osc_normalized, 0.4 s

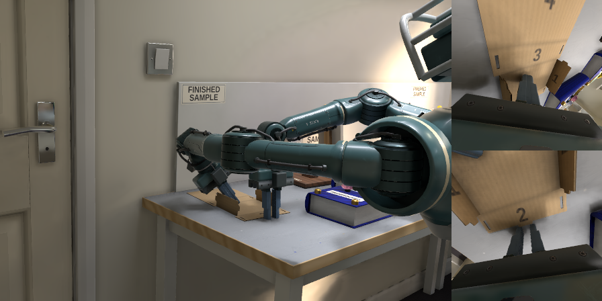R 431 129 14, -10 0 -100, -18 -98 1, 15. L 565 139 16, -31 -53 -79, -18 -78 60, 0. Base. Camera -401 1024 404, 74 -65 -19, -65 -76 5

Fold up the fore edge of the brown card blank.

[0.018, -0.016, 0.035, 0.309, 0.055, -0.040, 0.71, -0.003, 0.002, 0.000, 0.000, 0.000, 0.000, 0.99, 0.000, 0.000, 0.000]
